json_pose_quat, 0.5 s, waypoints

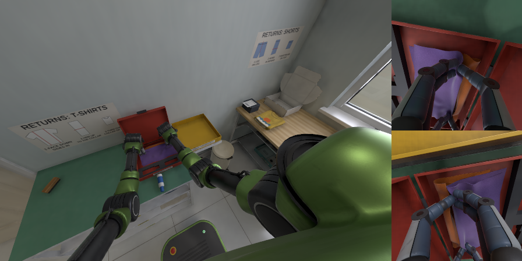R 718 -99 815, -1 0 -100, -100 7 1, 0, tips 0 -11 144, 12 1 145, -12 1 145. L 718 89 815, -1 0 -100, 100 7 -1, 0, tips 0 10 145, 12 -5 146, -12 -7 146. Base. Camera 107 -34 1615, 59 -29 -75, -43 -90 0
{"right": {"position": [0.718, -0.099, 0.815], "rotation": [0.001, 0.683, -0.730, -0.003], "gripper": 0.000, "thumb": [0.000, -0.011, 0.144], "index": [0.012, 0.001, 0.145], "middle": [-0.012, 0.001, 0.145]}, "left": {"position": [0.718, 0.089, 0.815], "rotation": [0.005, -0.683, -0.730, 0.002], "gripper": 0.000, "thumb": [0.000, 0.010, 0.145], "index": [0.012, -0.005, 0.146], "middle": [-0.012, -0.007, 0.146]}, "base": [0.000, 0.000, 0.000]}

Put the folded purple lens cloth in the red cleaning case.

{"right": {"position": [0.720, -0.098, 0.812], "rotation": [0.000, 0.679, -0.734, -0.002], "thumb": [0.000, -0.004, 0.140], "index": [0.012, -0.002, 0.143], "middle": [-0.012, -0.005, 0.142]}, "left": {"position": [0.722, 0.089, 0.814], "rotation": [-0.002, -0.686, -0.728, 0.000], "thumb": [0.000, -0.001, 0.140], "index": [0.012, 0.004, 0.142], "middle": [-0.012, 0.002, 0.143]}}
